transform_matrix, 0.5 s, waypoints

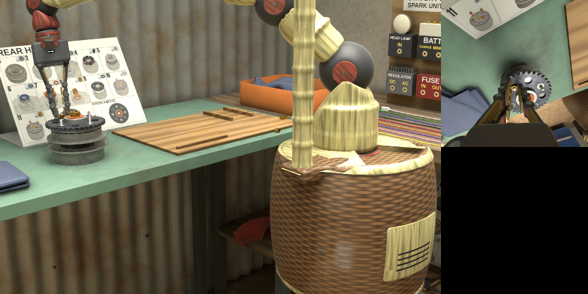R 561 512 964, -24 0 -97, -27 -96 7, 13. Base. Camera -975 1071 1306, 79 -55 -27, -57 -82 -1
matrix: 0.931 -0.273 -0.244 0.561 -0.281 -0.960 0.000 0.512 -0.235 0.068 -0.970 0.964; gripper: 0.013
base: 0.000 0.000 0.000

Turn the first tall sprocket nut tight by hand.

matrix: 0.930 -0.272 -0.247 0.560 -0.281 -0.960 -0.001 0.512 -0.236 0.070 -0.969 0.964; gripper: 0.028
